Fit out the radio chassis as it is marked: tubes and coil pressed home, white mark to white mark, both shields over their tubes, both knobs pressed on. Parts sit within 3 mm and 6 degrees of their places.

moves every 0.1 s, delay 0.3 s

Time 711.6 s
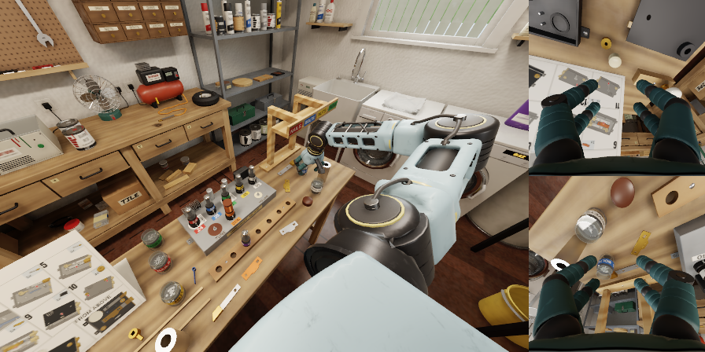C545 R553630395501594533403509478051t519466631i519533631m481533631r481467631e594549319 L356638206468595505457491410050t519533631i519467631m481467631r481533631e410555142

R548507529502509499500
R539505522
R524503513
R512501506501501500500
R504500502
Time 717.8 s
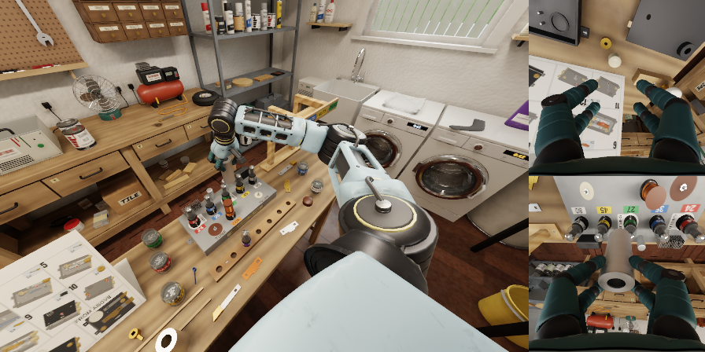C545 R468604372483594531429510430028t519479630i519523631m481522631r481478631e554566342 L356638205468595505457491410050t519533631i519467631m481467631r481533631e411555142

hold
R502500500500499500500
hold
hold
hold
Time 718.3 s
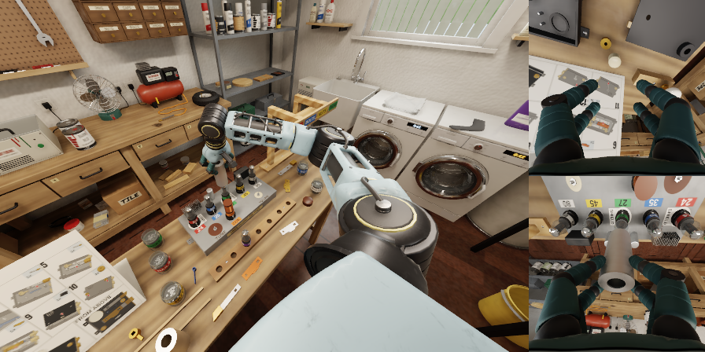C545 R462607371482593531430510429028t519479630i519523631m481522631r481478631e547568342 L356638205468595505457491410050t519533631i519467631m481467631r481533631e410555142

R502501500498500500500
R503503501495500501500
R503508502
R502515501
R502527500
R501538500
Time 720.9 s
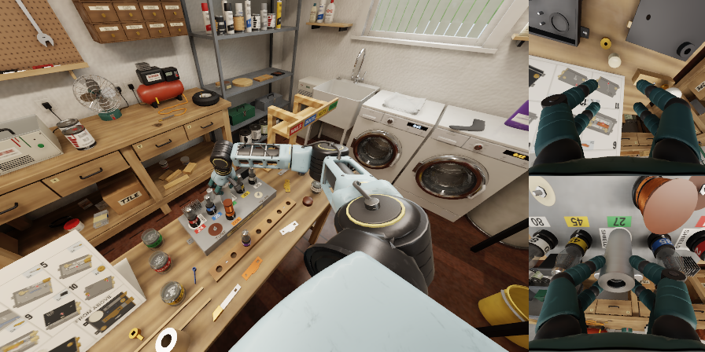C545 R463635371481595527430506428030t519478630i519524631m481523630r481477631e548577340 L356638205468595505457491410050t519533631i519467631m481467631r481533631e410555142

R506469489500499500500t500483500i500517500m500517500r500482500
R511461475499497500500i500510500m500511500r500489500
R513463459499494501500t500498500
R512473444498492501500e520489500
R507485434497491501500e512493500
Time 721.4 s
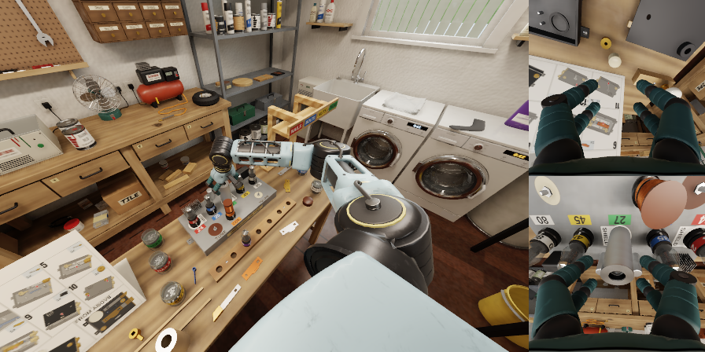C545 R463631370481595527431506428066t519458631i519541631m481540631r481459631e549576340 L356638205468595505457491410050t519533631i519467631m481467631r481533631e411555142

R501495429497490501500
R495501428497490501500
R489505428497489501500
R485508429497489501500
R483510429496489501500
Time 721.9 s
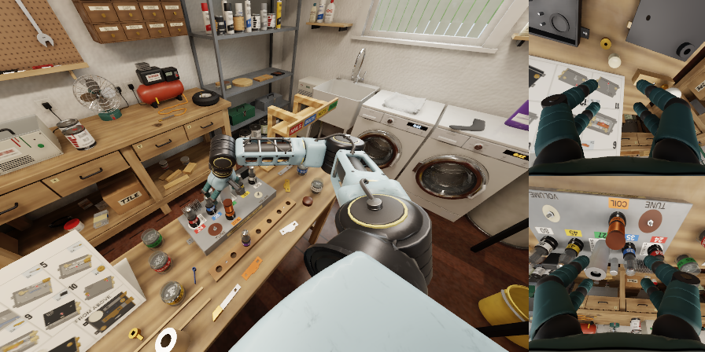C545 R466621350477595523438504422071t519456631i519544631m481544631r481456631e555572340 L356638205468595505457491410050t519533631i519467631m481467631r481533631e410555142

R481510430496490501500
R480511430497490501500
R480511431497490502500
R480512431497489502500
R481512431497489502500
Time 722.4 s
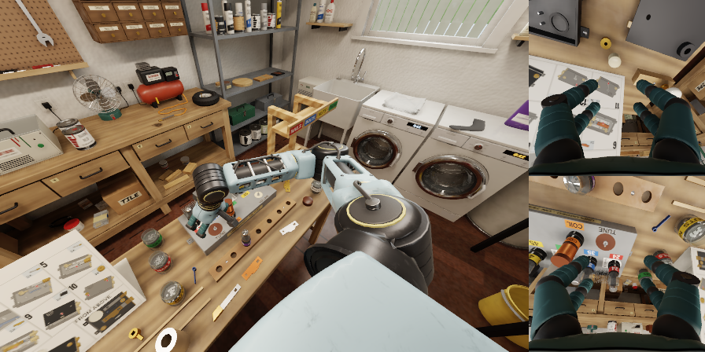C545 R460624321473595516450500413071t519456631i519544631m481544631r481456631e546578340 L356638206468595505457491410050t519533631i519467631m481467631r481533631e410555142

R482511431497490502500
R484511431497490502500
R487512430497490502500
R491512430497490502500
R495511430497490501500
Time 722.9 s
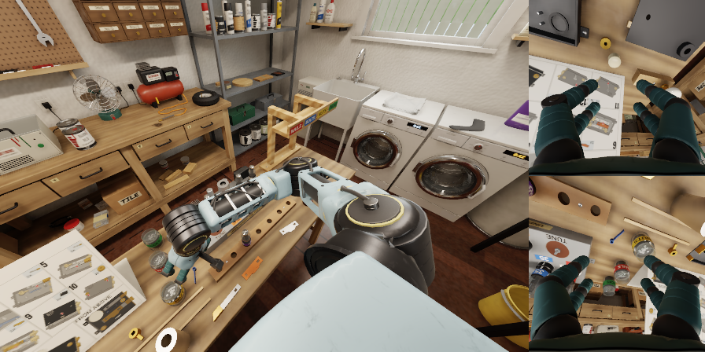C545 R451629293470595509463497407071t519456631i519544631m481544631r481456631e529586334 L356638206468595505457491410050t519533631i519467631m481467631r481533631e411555143

R498510436498492501500
R501509446498495501500
R502507462499497501500
R502503479
hold
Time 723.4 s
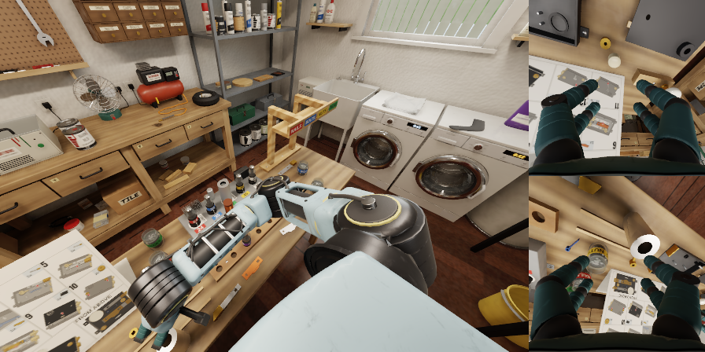C545 R447634265468595502475493403071t519456631i519544631m481544631r481456631e513594323 L357638206468595505457491410050t519533631i519467631m481467631r481533631e411555143

R502500498
hold
hold
hold
hold
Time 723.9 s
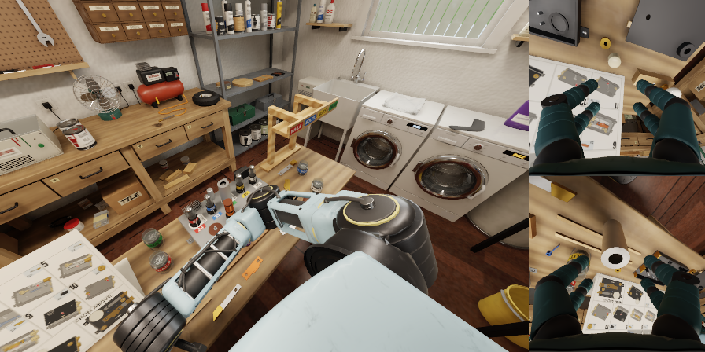C545 R447635256467594500478492403071t519456631i519544631m481544631r481456631e508596318 L357638206468595505457491410050t519533631i519467631m481467631r481533631e411555143

hold
R502500501
hold
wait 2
R502506499t500506500i500495500m500495500r500505500
R502514499499500501500
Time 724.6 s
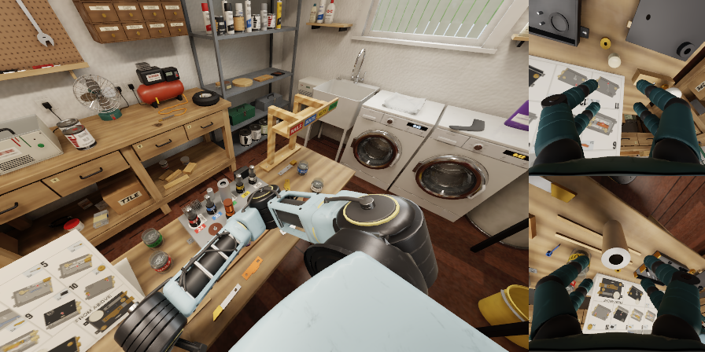C545 R447635256467594500478492403071t519456631i519544631m481544631r481456631e508596318 L357638206468595505457491410050t519533631i519467631m481467631r481533631e411555143

R503521499t500506500i500495500m500495500r500505500
R502524499t500505500i500495500m500495500r500505500e506504500
R502522500i500495500m500495500r500505500
R502518500t500501500i500499500m500499500r500501500
R502511500t500505500i500493500m500493500r500507500
Rt500501500i500498500m500498500r500503500
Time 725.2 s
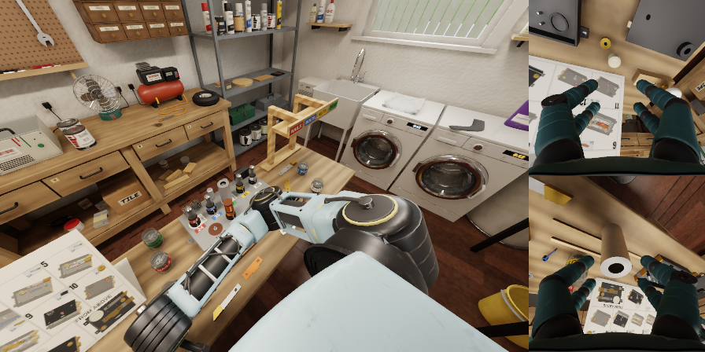C545 R448641256467594499478491403059t519463631i519538631m481539631r481461631e510598318 L357638206468595505457491410050t519533631i519467631m481467631r481533631e411555143

Rt500506500i500490499m500490499r500510499
Rt500499500i500501500m500501500r500499500
Rr500498500
hold
Rt500512500i500488500m500488500r500512500
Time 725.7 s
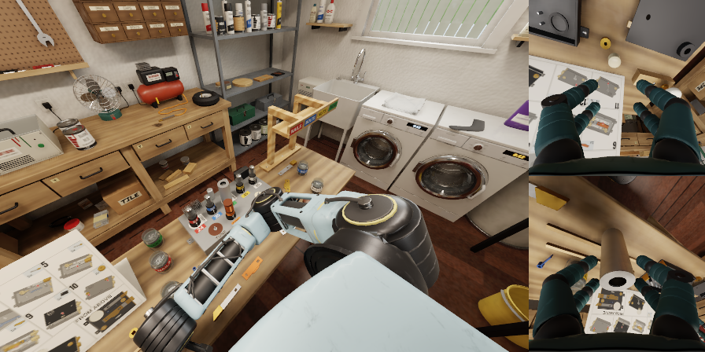C545 R448646256466594499478491403048t519468631i519532631m481532631r481468631e511599318 L357638206468595505457491410050t519533631i519467631m481467631r481533631e411555143

R501500500t500512500i500488500m500488500r500512500
Rt500512500i500488500m500488500r500512500
Rt500502500i500497500m500497500r500503500
Rt500505498i500492497m500490497r500508497
Rt499511496i500482493m500480493r500518493
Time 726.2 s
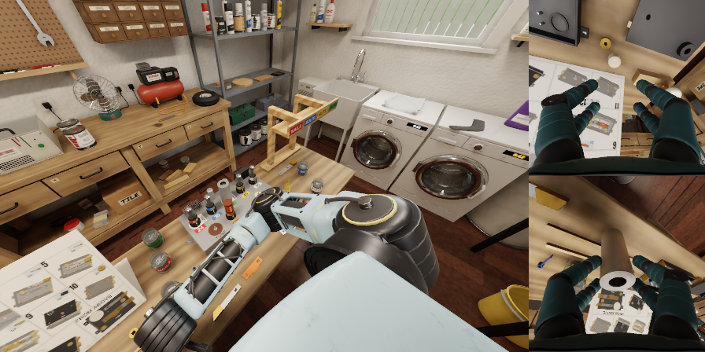C545 R448646256466594499478491403034t519475631i519526631m481526631r481474631e511599318 L357638206468595505457491410050t519533631i519467631m481467631r481533631e411555143

Rt499515494i500477490m500475490r500523490
Ri500478492m500477491r500522491
Ri500479492
Rt500508498i500487496m500485495r500514495
R501493501
